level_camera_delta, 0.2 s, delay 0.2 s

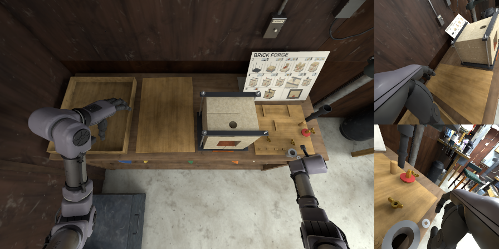R 639 903 149, -4 99 11, 98 2 17, 19, tips 16 23 108, 23 69 110, 5 44 74, -11 40 66, -27 38 59. L -271 573 234, 0 100 0, -50 0 -87, 96, tips 15 25 117, 27 -118 116, 5 -119 117, -17 -119 114, -42 -113 95. Base. Head 0 68. Camera 934, 0 93 37, 100 0 0

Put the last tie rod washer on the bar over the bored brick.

R499515508500500500501t500499500i500500500m500500500r500500500l500500500 L500500500t500500500i500499499m500499501r500500500l500498499 B500500500
